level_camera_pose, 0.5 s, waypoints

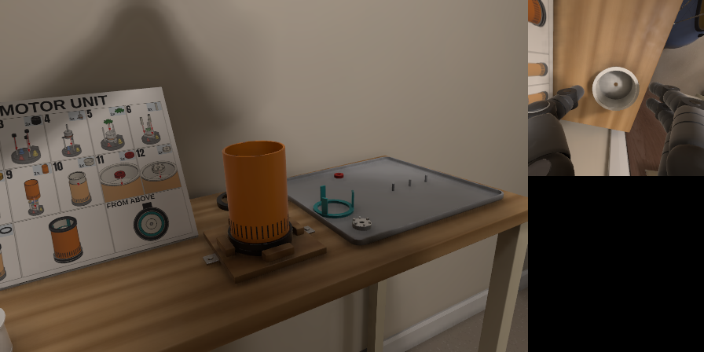R -352 221 302, 2 100 1, 59 -1 -81, 109, tips 0 -66 177, 15 65 178, -15 65 178. Base. Camera 307, -2 32 95, 100 7 0
R412555325502600501559499419109t500500500i500500500m500500500 B500500500

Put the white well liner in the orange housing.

R410556324501600501558500418110
